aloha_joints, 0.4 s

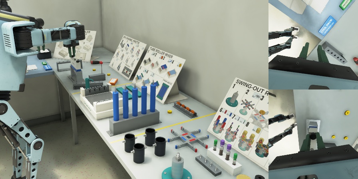R joints 107 12 -93 80 -91 87 163, 512 -15 975, 0 0 -100, 100 -7 0, 20. L joints 95 57 -75 118 86 -97 -29, 418 267 993, -1 1 -100, 100 1 -1, 30. Torso joints 470. Base. Camera -666 -1689 1508, 69 61 -38, 66 -75 0
[1.649, 0.992, -1.306, 2.061, 1.493, -1.700, -0.509, 0.28, 1.870, 0.201, -1.622, 1.399, -1.580, 1.516, 2.840, 0.19, 0.470, 0.000, 0.000, 0.000]

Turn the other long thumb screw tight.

[1.650, 0.992, -1.306, 2.061, 1.493, -1.700, -0.509, 0.28, 1.870, 0.202, -1.622, 1.399, -1.580, 1.516, 2.840, 0.32, 0.470, 0.000, 0.000, 0.000]
